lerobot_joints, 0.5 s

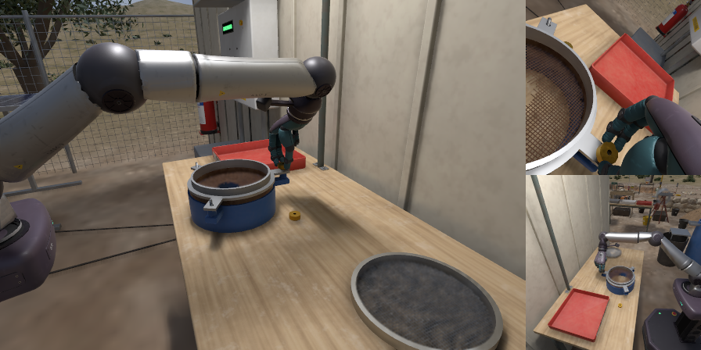R joints 34 62 41 40 1 87 -94, 665 -121 903, 1 -1 -100, 14 99 -1, 18, tips 14 29 124, 24 63 125, 5 61 125, -10 42 56, -22 42 51. Torso joints 556. Base. Camera 243 -675 1162, 50 77 -39, 83 -56 -4
{"j1.pos": 34.4, "j2.pos": 62.1, "j3.pos": 41.1, "j4.pos": 39.5, "j5.pos": 1.1, "j6.pos": 87.5, "j7.pos": -93.7, "grip.pos": 18, "thumb_x.pos": 14.4, "thumb_y.pos": 29.1, "thumb_z.pos": 123.8, "index_x.pos": 24.1, "index_y.pos": 62.5, "index_z.pos": 124.8, "middle_x.pos": 5.5, "middle_y.pos": 60.8, "middle_z.pos": 124.6, "ring_x.pos": -10.4, "ring_y.pos": 42.2, "ring_z.pos": 55.9, "little_x.pos": -21.9, "little_y.pos": 42.1, "little_z.pos": 51.1, "t1.pos": 555.7, "forward.pos": 0.0, "left.pos": 0.0, "turn_left.pos": 0.0}

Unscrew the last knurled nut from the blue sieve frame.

{"j1.pos": 28.2, "j2.pos": 69.1, "j3.pos": 41.2, "j4.pos": 23.7, "j5.pos": -2.4, "j6.pos": 103.6, "j7.pos": -104.5, "grip.pos": 3, "thumb_x.pos": 16.6, "thumb_y.pos": 44.1, "thumb_z.pos": 119.8, "index_x.pos": 22.1, "index_y.pos": 54.5, "index_z.pos": 122.8, "middle_x.pos": 6.5, "middle_y.pos": 55.7, "middle_z.pos": 122.5, "ring_x.pos": -10.6, "ring_y.pos": 42.4, "ring_z.pos": 55.6, "little_x.pos": -21.3, "little_y.pos": 41.4, "little_z.pos": 51.3, "t1.pos": 555.9, "forward.pos": 0.1, "left.pos": 0.0, "turn_left.pos": 0.0}
